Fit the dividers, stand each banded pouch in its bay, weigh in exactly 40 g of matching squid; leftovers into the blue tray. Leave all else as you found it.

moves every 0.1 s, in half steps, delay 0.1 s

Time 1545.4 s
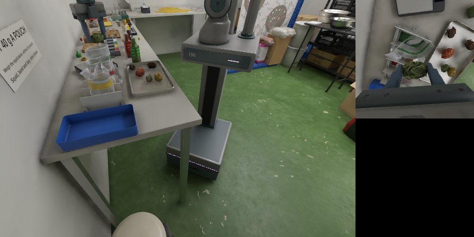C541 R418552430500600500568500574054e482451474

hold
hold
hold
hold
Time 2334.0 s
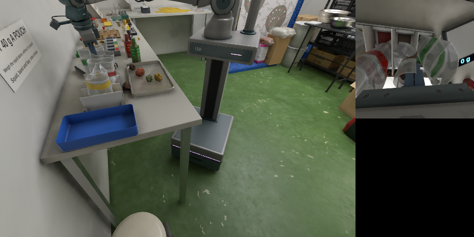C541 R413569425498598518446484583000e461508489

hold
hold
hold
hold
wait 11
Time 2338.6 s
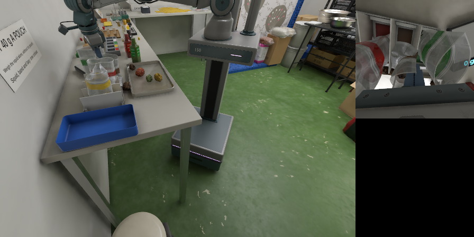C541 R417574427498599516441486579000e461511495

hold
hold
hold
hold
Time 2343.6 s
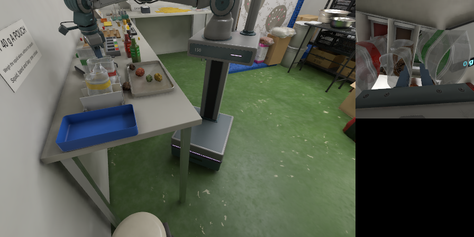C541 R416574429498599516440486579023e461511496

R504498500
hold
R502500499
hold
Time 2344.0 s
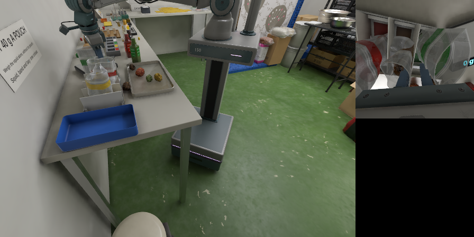C541 R417574429498599516440486579023e461511496

hold
hold
hold
hold
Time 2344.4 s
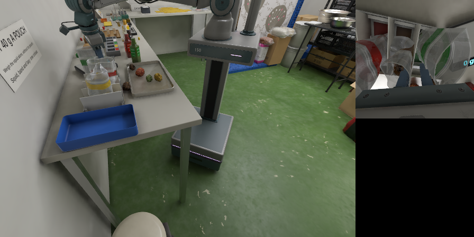C541 R417574429498599516440486579023e461511496

hold
hold
hold
hold
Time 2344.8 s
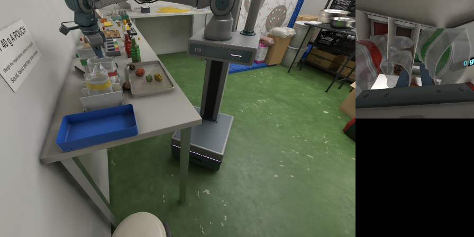C541 R417574429498599516440486579023e461511496

hold
hold
hold
hold
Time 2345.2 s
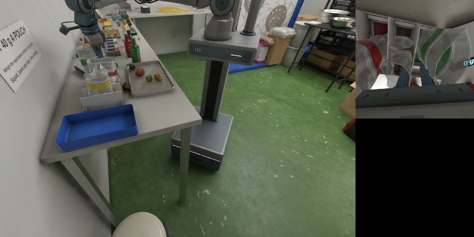C541 R417574429498599516440486579023e461511496

hold
hold
hold
hold
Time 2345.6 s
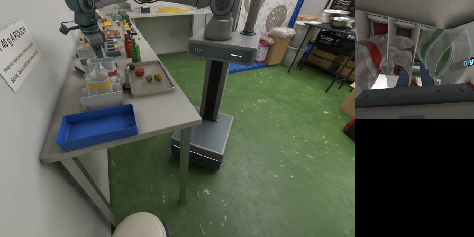C541 R417574429498599516440486579023e461511496

hold
hold
hold
hold
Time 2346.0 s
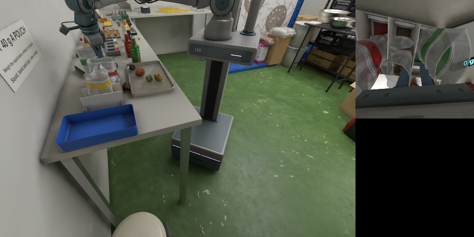C541 R417574429498599516440486579023e461511496

hold
hold
hold
hold
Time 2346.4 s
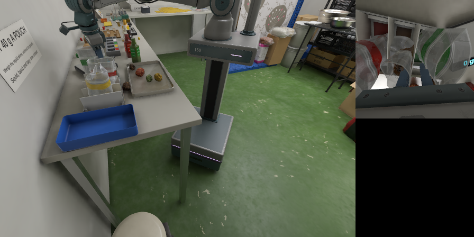C541 R417574429498599516440486579023e461511496

hold
hold
hold
hold
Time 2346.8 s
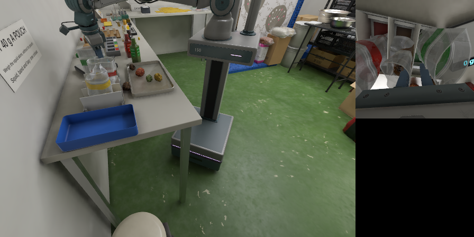C541 R417574429498599516440486579023e461511496

hold
hold
hold
hold
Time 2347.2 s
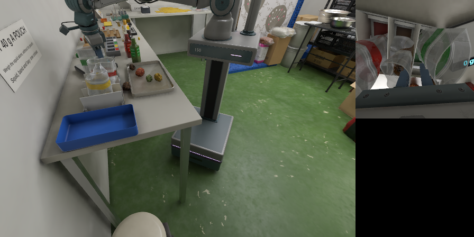C541 R417574429498599516440486579023e461511496

hold
hold
hold
hold
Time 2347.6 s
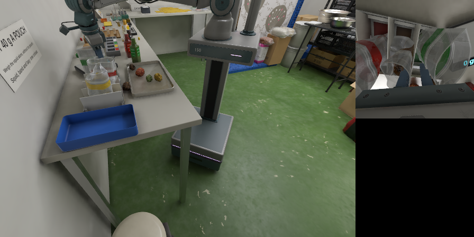C541 R417574429498599516440486579023e461511496

hold
hold
hold
hold
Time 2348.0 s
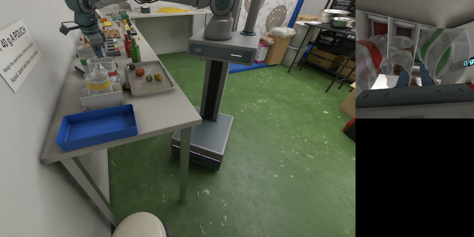C541 R417574429498599516440486579023e461511496

hold
hold
hold
hold
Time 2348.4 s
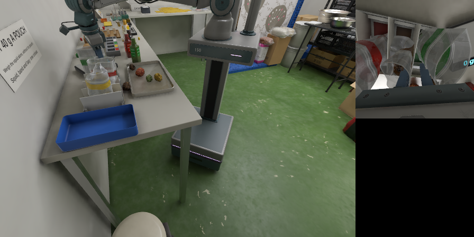C541 R417574429498599516440486579023e461511496

hold
hold
hold
hold
hold
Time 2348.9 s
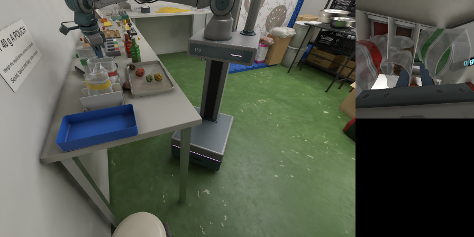C541 R417574429498599516440486579023e461511496

hold
hold
hold
hold
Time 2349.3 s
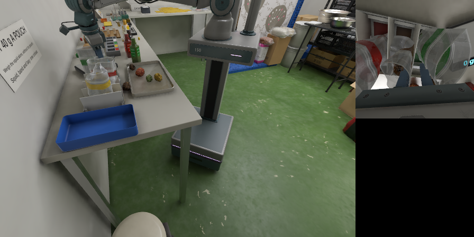C541 R417574429498599516440486579023e461511496

hold
hold
hold
hold
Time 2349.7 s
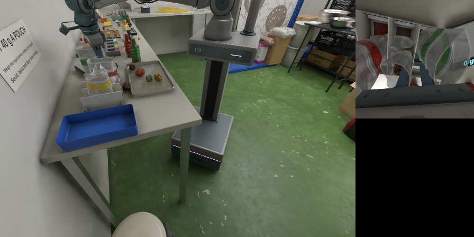C541 R417574429498599516440486579023e461511496

hold
hold
hold
hold
hold
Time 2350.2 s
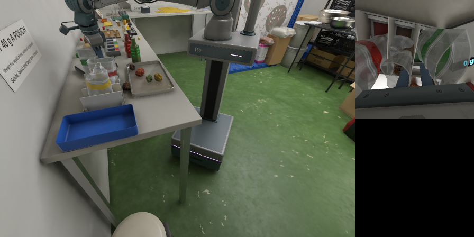C541 R417574429498599516440486579023e461511496

hold
hold
hold
hold
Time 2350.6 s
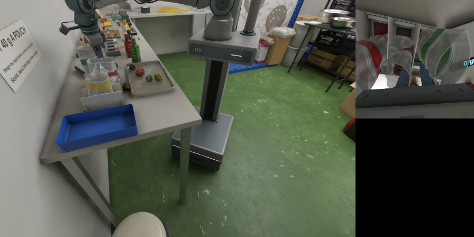C541 R417574429498599516440486579023e461511496

hold
hold
hold
hold
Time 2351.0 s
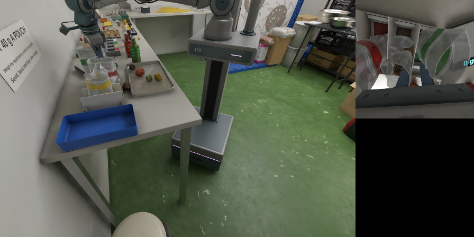C541 R417574429498599516440486579023e461511496

hold
hold
hold
hold
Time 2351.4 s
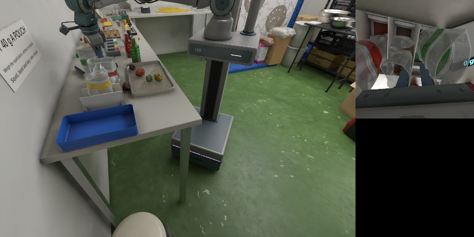C541 R417574429498599516440486579023e461511496

hold
hold
hold
hold
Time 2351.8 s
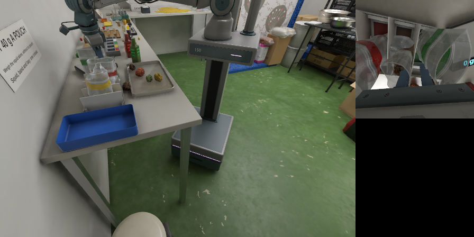C541 R417574429498599516440486579023e461511496

hold
hold
hold
hold
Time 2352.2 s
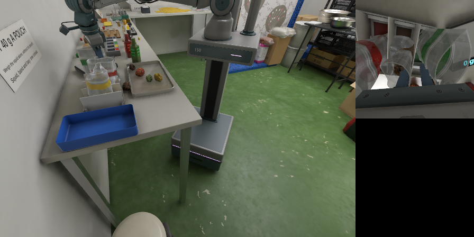C541 R417574429498599516440486579023e461511496

hold
hold
hold
hold
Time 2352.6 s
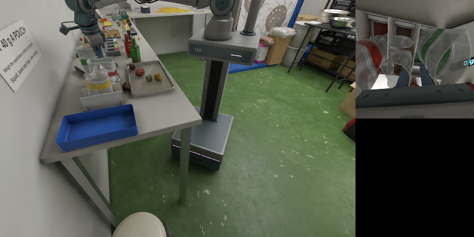C541 R417574429498599516440486579023e461511496

hold
hold
hold
hold
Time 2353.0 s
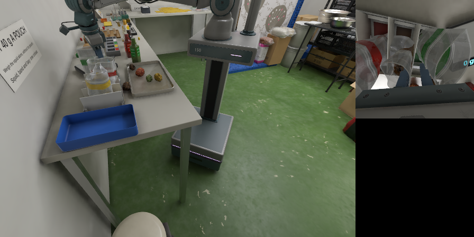C541 R417574429498599516440486579023e461511496

hold
hold
hold
hold
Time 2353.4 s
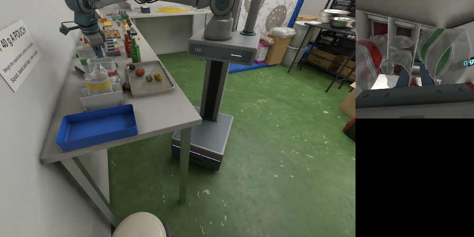C541 R417574429498599516440486579023e461511496

hold
hold
hold
hold
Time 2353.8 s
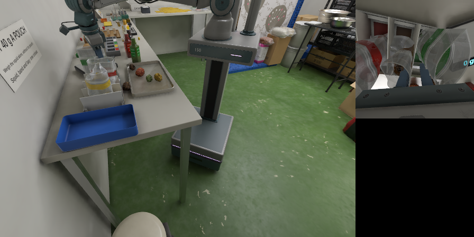C541 R417574429498599516440486579023e461511496

hold
hold
hold
hold
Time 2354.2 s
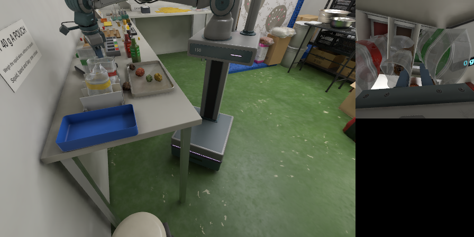C541 R417574429498599516440486579023e461511496

hold
hold
hold
hold
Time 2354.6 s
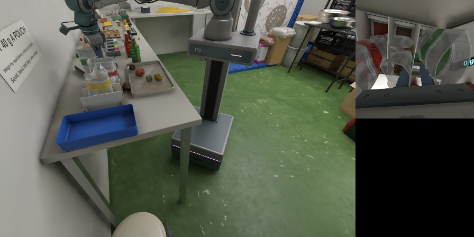C541 R417574429498599516440486579023e461511496

hold
hold
hold
hold
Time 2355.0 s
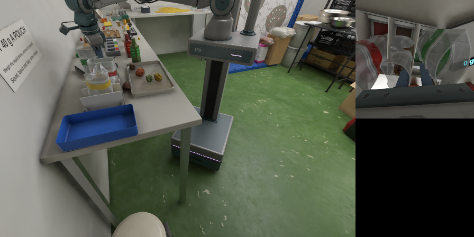C541 R417574429498599516440486579023e461511496

hold
hold
hold
hold
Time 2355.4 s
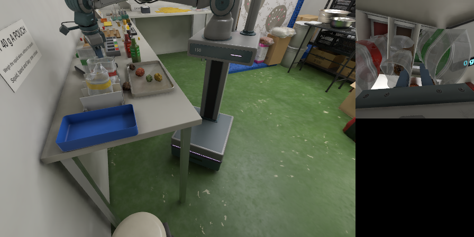C541 R417574429498599516440486579023e461511496

hold
hold
hold
hold
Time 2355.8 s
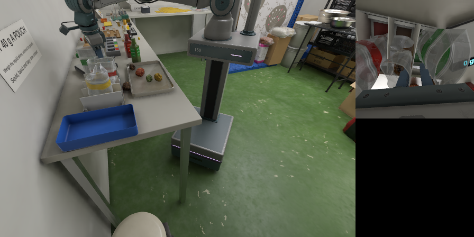C541 R417574429498599516440486579023e461511496

hold
hold
hold
hold
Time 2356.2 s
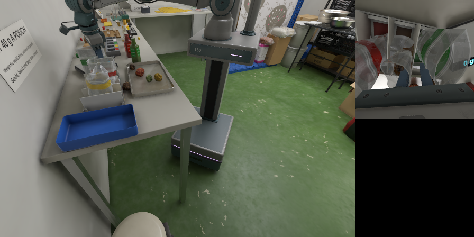C541 R417574429498599516440486579023e461511496

hold
hold
hold
hold
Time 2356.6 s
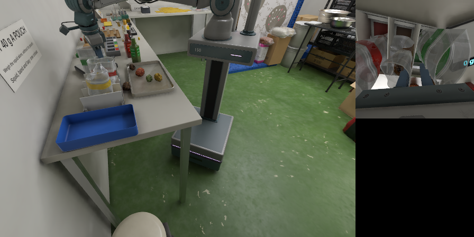C541 R417574429498599516440486579023e461511496

hold
hold
hold
hold
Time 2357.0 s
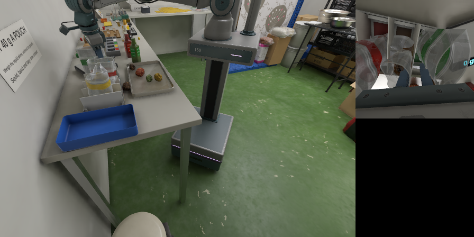C541 R417574429498599516440486579023e461511496

hold
hold
hold
hold
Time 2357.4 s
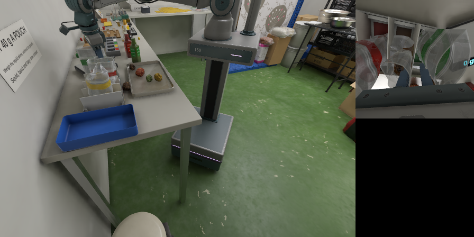C541 R417574429498599516440486579023e461511496

hold
hold
R504498500500500500504
R510494502500500500508
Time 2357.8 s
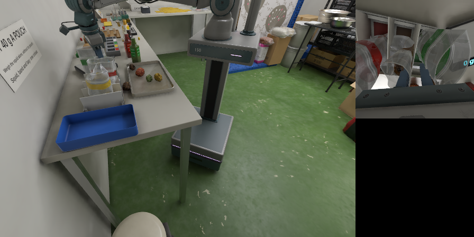C541 R417574429498599516440486579023e461511496

R512492503
R514492503
hold
R504498500
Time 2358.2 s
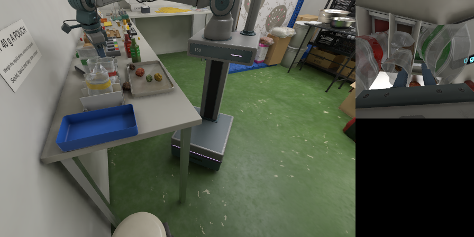C541 R419573429498599516440486579031e461510498

hold
hold
hold
hold
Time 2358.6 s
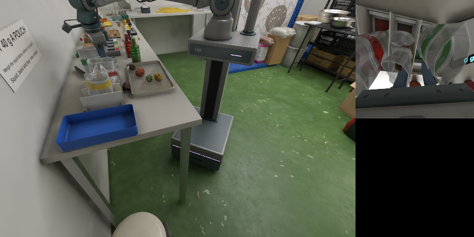C541 R420573429498599516440486579031e461510498

hold
hold
hold
hold
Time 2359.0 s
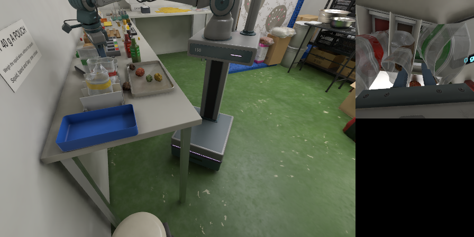C541 R420573429498599516440486579031e461510498

hold
hold
hold
hold
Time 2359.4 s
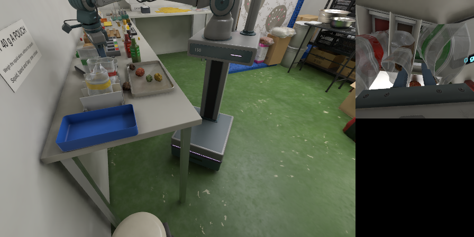C541 R420573429498599516440486579031e461510498

hold
hold
hold
hold
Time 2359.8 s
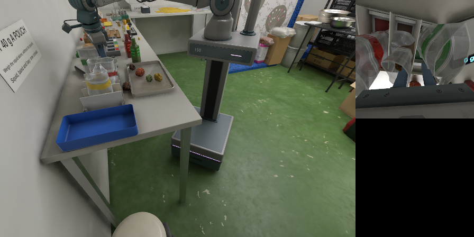C541 R420573429498599516440486579031e461510498

hold
hold
hold
hold
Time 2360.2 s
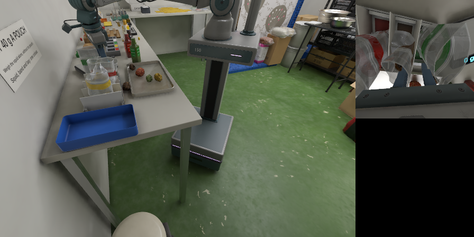C541 R420573429498599516440486579031e461510498

hold
hold
hold
hold
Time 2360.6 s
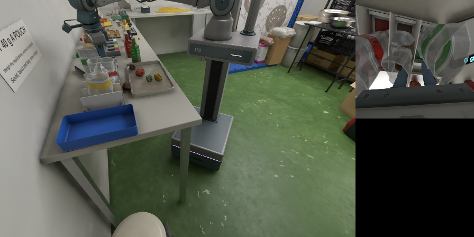C541 R420573429498599516440486579031e461510498

hold
hold
hold
hold
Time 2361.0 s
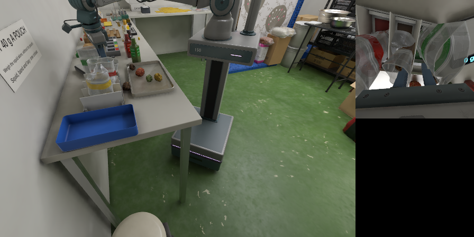C541 R420573429498599516440486579031e461510498

hold
hold
hold
hold
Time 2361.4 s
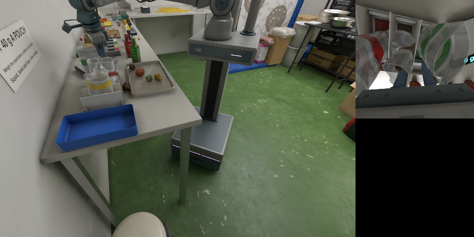C541 R420573429498599516440486579031e461510498

hold
hold
hold
hold
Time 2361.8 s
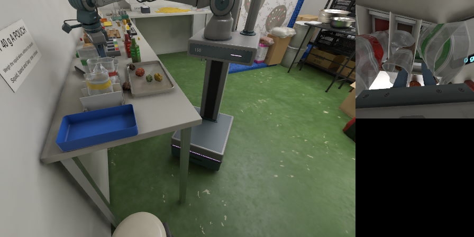C541 R420573429498599516440486579031e461510498

hold
hold
hold
hold
